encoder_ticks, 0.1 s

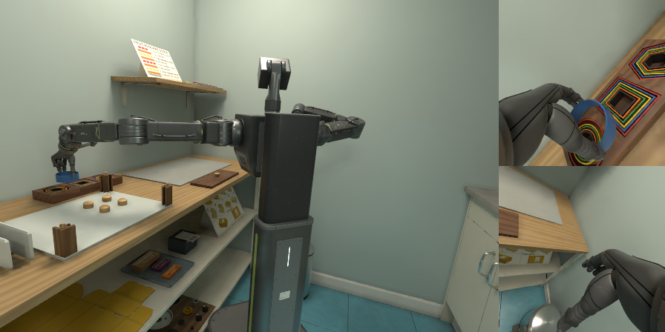R joints 141 84 -119 137 79 -78 54, 406 -286 226, 0 0 -100, 100 0 0, 81, tips 13 -10 103, 18 89 104, 3 90 105, -11 90 102, -24 88 86. L joints 86 99 -94 59 99 -46 -7, 343 772 97, 1 -1 -100, -82 -58 -1, 74, tips 13 5 104, 20 -81 105, 5 -82 105, -9 -35 47, -18 -35 43. Torso joints 725. Base. Camera -918 526 406, 89 -40 -22, -40 -91 6
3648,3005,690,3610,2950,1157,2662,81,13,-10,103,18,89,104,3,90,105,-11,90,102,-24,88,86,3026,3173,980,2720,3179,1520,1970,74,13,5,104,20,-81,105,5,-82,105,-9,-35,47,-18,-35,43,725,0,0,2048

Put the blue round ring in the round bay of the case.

3648,3006,690,3610,2950,1157,2661,81,13,-10,103,18,89,104,3,90,105,-11,90,102,-24,88,86,3021,3124,896,2556,3356,1556,1801,59,14,-11,105,19,-70,106,6,-74,105,-9,-35,47,-18,-34,43,725,0,0,2048
